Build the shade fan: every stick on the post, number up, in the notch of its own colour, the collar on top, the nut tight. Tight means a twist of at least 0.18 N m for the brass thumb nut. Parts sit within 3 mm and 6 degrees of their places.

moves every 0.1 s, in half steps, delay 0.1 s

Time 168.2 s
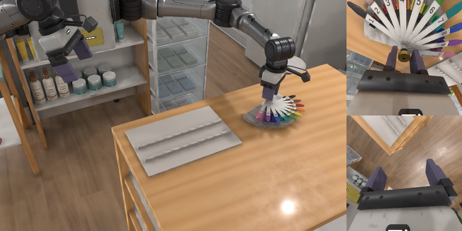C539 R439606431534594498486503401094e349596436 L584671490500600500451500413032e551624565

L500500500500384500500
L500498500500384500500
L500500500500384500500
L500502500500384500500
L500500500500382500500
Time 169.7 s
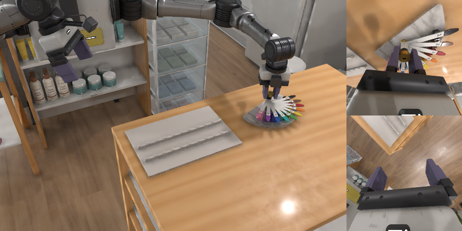C539 R439606431534594498486503401094e349596436 L584671490500600500600500492025e551624565

L500500500500548502500
L500500500500578500500
L500500500500602500500
L500500500500614500500
L500500500500618500500e500494502
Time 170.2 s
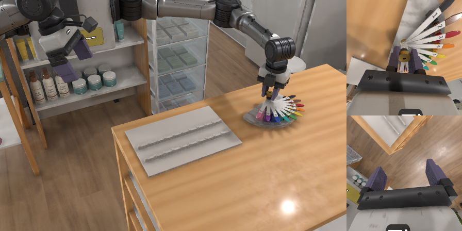C539 R439606431534594498486503401094e349596436 L584671490500600500576500435025e551624565

L500500500500618500500
L500500500500616500500
L500500500500616500500
L500500500500616500500
L500500498500618500500
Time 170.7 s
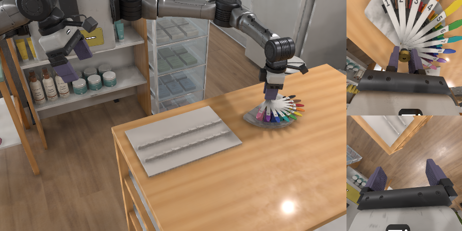C539 R439606431534594498486503401094e349596436 L584671490500600500480500402025e551624565

L500500498500618500500e500496500
L500500498500618500500
L500500498500616500500
L500500498500616500500
L500500498500616500500
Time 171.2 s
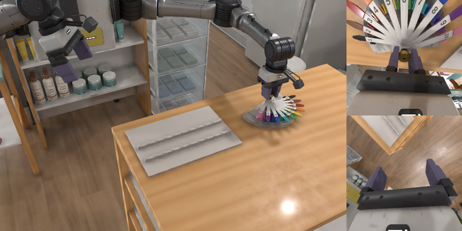C539 R439606431534594498486503401094e349596436 L584671490500600500405500470025e551624565

L500500498500618500500e500494500
L500500498500618500500
L500500498500618500500
L500500498500618500500
L500500498500616500500
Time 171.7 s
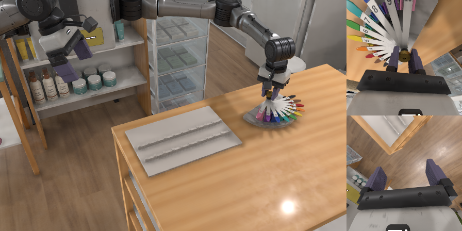C539 R439606431534594498486503401094e349596436 L584671490500600500420500560025e551623565

L500500498500618500500
L498500498500618500500e502494496
L498500498500616500500
L498500498500616500500
L498500500500612500500
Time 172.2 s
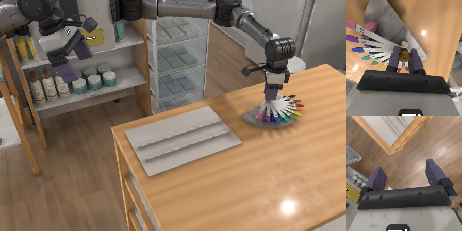C539 R439606431534594498486503401094e349596436 L584671490500600500524500597025e551623565

L498500500500594500500
L498500500500568500500
L500500500500536500500
hold
hold
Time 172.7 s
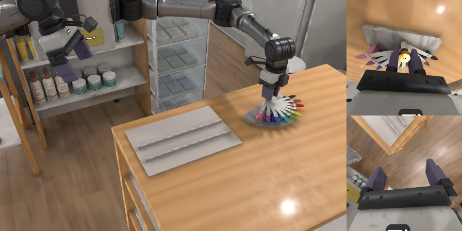C539 R439606431534594498486503401094e349596436 L584671490500600500576500565025e551623565

hold
L500500500500500500515
L500500500500500500507
hold
hold
L500500500500488500500
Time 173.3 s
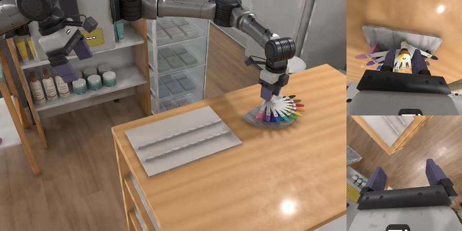C539 R439606431534594498486503401094e349596436 L584671490500600500576500565040e551623565

L500500500500466500500
L500500500500436500500
L500500500500406500500e500492502
L500500500500388500500
L500498500500382500500
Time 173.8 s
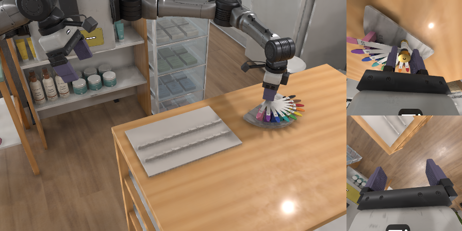C539 R439606431534594498486503401094e349596436 L584671490500600500533500595032e551623565

L498500500500380500500
L498500500500380500500
L500500500500382500500
L502500500500382500500
L500500500500382500500
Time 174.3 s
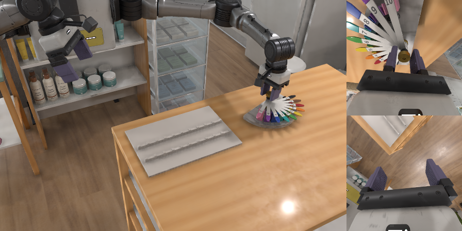C539 R439606431534594498486503401094e349596436 L584671490500600500432500573032e551623565

L500500500500382500500e500498500
L500502500500382500500
L502500500500382500500
L500500500500382500500
L500500500500382500500e500498500
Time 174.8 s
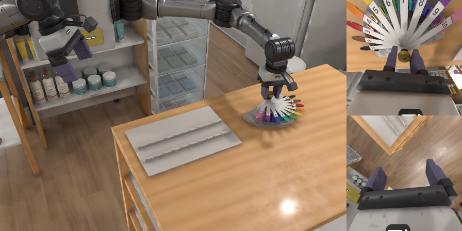C539 R439606431534594498486503401094e349596436 L584671490500600500403500476032e551624565

L498500500500382500500
L500498500500382500500
L500500500500380500500
L500502500500382500500e500496500
L500500500500382500500
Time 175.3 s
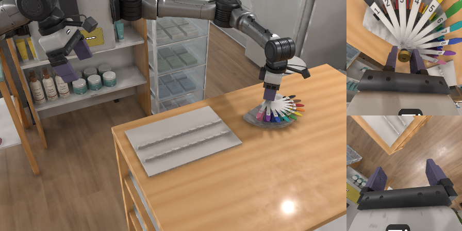C539 R439606431534594498486503401094e349596436 L584671490500600500465501406032e551624565

L500498500498380500500
L500500500500394500500
L500502500500418500500
L500500498500448500468
hold
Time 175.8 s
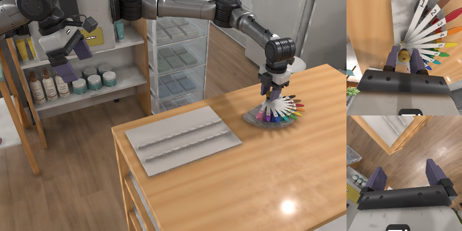C539 R439606431534594498486503401094e349596436 L584671490500600500561500420032e551624564

hold
L500500500500500500500
hold
hold
L500500500500514500500
L500500500500536500500
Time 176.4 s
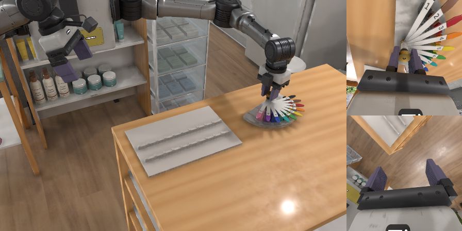C539 R439606431534594498486503401094e349596436 L584671490500600500564500423025e551624565

L500500500500564500500
L500500500500594500500e500494502
L500500500500612500500
L500500500500618500500
L502500500500620500500
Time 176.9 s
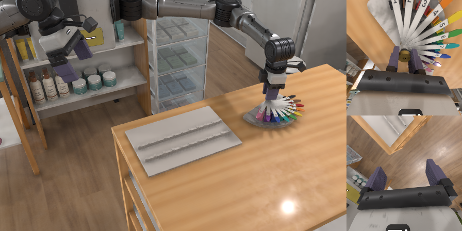C539 R439606431534594498486503401094e349596436 L584671490500600500495500400025e551623565

L502500498500620500500
L500500498500618500500
L500500498500618500500e500496500
L500500498500620500500
L500500498500620500500
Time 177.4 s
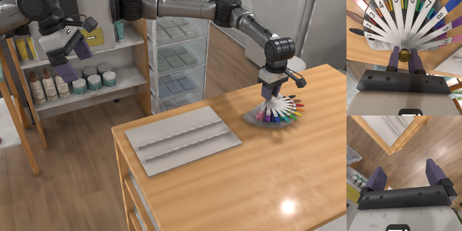C539 R439606431534594498486503401094e349596436 L584671490500600500415500447025e551624565

L500500498500620500500
L500500498500618500500
L500500498500620500500e502494496
L500500498500620500500
L500500498500606500500
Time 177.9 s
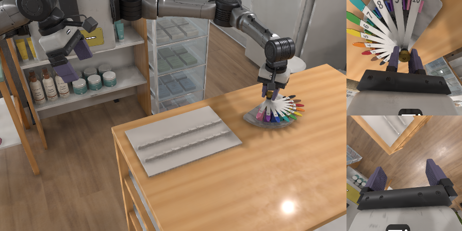C539 R439606431534594498486503401094e349596436 L584671490500600500420500560025e551623565

L498500498500582500500
L498500498500554502500
hold
L502500500500506500500
hold
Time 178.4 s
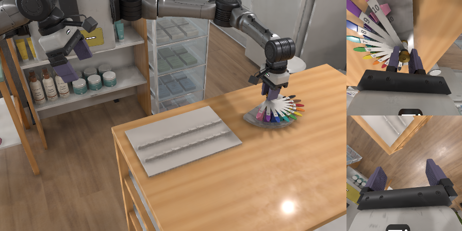C539 R439606431534594498486503401094e349596436 L584671490500600500461500592025e551623565

hold
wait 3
L502500500500508500500
L502500500500516500500
L500500500500528500500
L500500498500538500500
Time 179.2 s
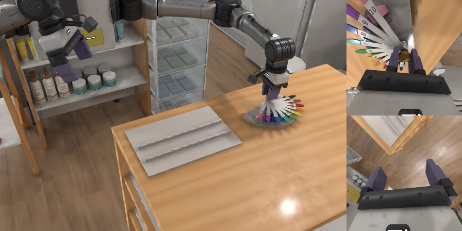C539 R439606431534594498486503401094e349596436 L584671490500600500466500594024e551623565

L500500500500542500500
L500500500500540500500
L502500500500534500500
L500500498500524500500
L500500498500512500500
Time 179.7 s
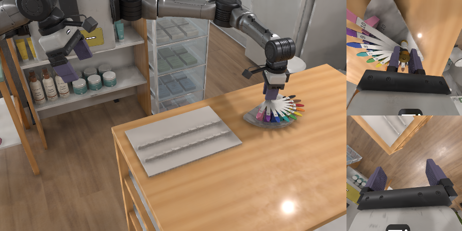C539 R439606431534594498486503401094e349596436 L584671490500600500501500600023e551624565

hold
hold
L500500500500512500500
L500500500500522500500
L500500498500534500500e500492500
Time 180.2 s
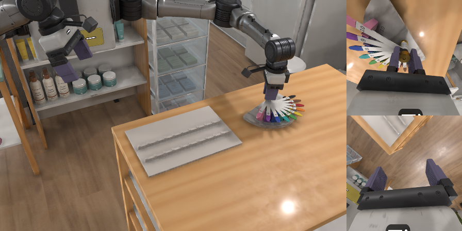C539 R439606431534594498486503401094e349596436 L584671490500600500509500600023e551624565

L500500498500542500500
L500500498498540500500
L500500498498530500500
L500500498500518500500
hold
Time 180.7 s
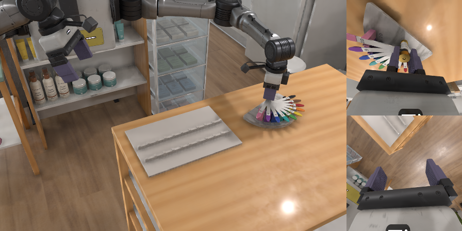C539 R439606431534594498486503401094e349596436 L584671490500600500536500593023e551623565

hold
hold
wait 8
L500500498500506500500
L500500498500514500500
L500500498500526500500
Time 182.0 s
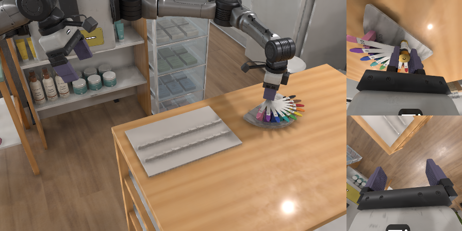C539 R439606431534594498486503401094e349596436 L584671490500600500540500592023e551623565

L500500498500534500500
L498500498500532500500
L498500498500524500500
hold
hold
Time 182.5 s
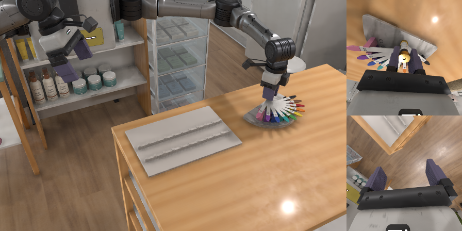C539 R439606431534594498486503401094e349596436 L584671490500600500559500580024e551623565

hold
hold
L498500498500502500500
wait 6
L498500498500508500500
L498500498500516500500
L498500498498526500500
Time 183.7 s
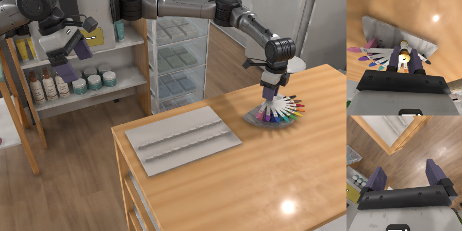C539 R439606431534594498486503401094e349596436 L584671490500600500562500578024e551623565

L498500498498532500500
L498500498500528500500
L500500498500520500500
hold
L498500498500504500500
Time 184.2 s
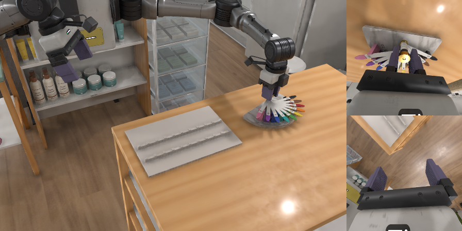C539 R439606431534594498486503401094e349596436 L584671490500600500578500563025e551623565

hold
hold
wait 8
L498500498500500502514
L498500498500500502507
hold
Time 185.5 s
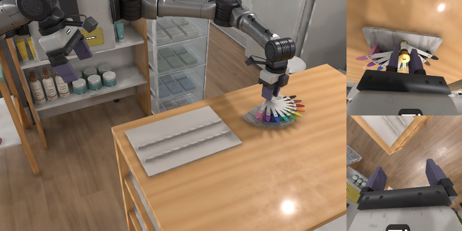C539 R439606431534594498486503401094e349596436 L584671490500600500579500562025e551623565

hold
L500498500500498500500
L502498500500482500500
L500500500500460500500
L500502500500430500500
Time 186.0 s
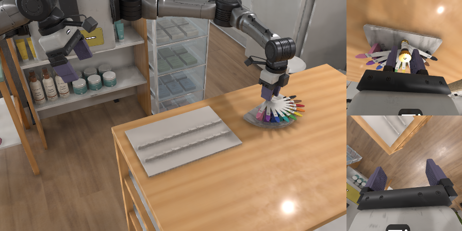C539 R439606431534594498486503401094e349596436 L584671490500600500573500568032e551623564

L500500502500408500500
L500500502500394500500e500496504
L500500500500390500500
L500500500500390500500
L500500500502390500500
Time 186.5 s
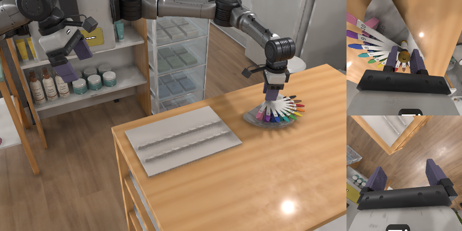C539 R439606431534594498486503401094e349596436 L584671490500600500504500600032e551623565

L500500500502392500500
L500500498500390500500e500496500
L500500500500390500500
L500498500500390500500
L500500500500390500500
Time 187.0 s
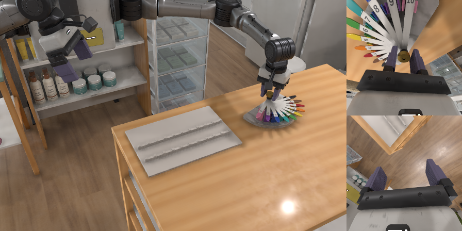C539 R439606431534594498486503401094e349596436 L584671490500600500413500550032e551623565

L500502500500390500500
L500500500500390500500
L500500500500394500500e500494502
L500500500500414500500
L500498500500438500468
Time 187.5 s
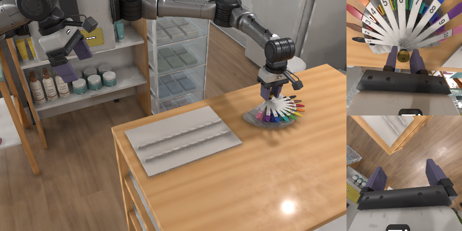C539 R439606431534594498486503401094e349596436 L584671490500600500410500457032e551623565

L500500500500466500500
hold
L500500500500498500500
hold
hold
